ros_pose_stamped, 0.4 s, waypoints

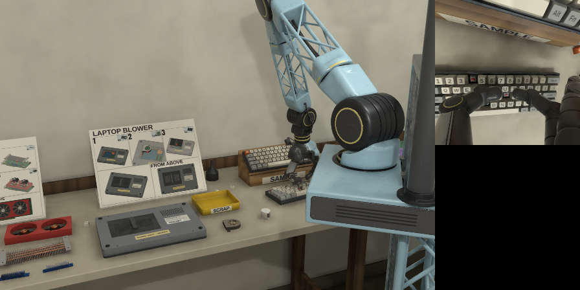R 287 -508 44, -4 -17 -98, -69 -71 15, 18, tips 0 -22 158, 30 120 161, 0 19 160, -30 122 159. Base. Camera 43 1181 744, 32 -90 -31, -94 -33 -2
pose: {position: {x: 0.2873, y: -0.5079, z: 0.0441}, orientation: {x: 0.925, y: -0.369, z: 0.014, w: 0.086}}
gripper: {position: 0.0175}
thumb: {thumb_x: 0.0000, thumb_y: -0.0219, thumb_z: 0.1581}
index: {index_x: 0.0303, index_y: 0.1198, index_z: 0.1614}
middle: {middle_x: 0.0000, middle_y: 0.0190, middle_z: 0.1600}
ring: {ring_x: -0.0303, ring_y: 0.1217, ring_z: 0.1592}
base: {forward: 0.0000, left: 0.0000, turn_left: 0.000}

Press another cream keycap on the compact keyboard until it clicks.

pose: {position: {x: 0.2877, y: -0.5069, z: 0.0293}, orientation: {x: 0.925, y: -0.369, z: 0.013, w: 0.088}}
thumb: {thumb_x: 0.0000, thumb_y: -0.0215, thumb_z: 0.1581}
index: {index_x: 0.0303, index_y: 0.1248, index_z: 0.1566}
middle: {middle_x: 0.0000, middle_y: 0.0187, middle_z: 0.1599}
ring: {ring_x: -0.0303, ring_y: 0.1239, ring_z: 0.1571}
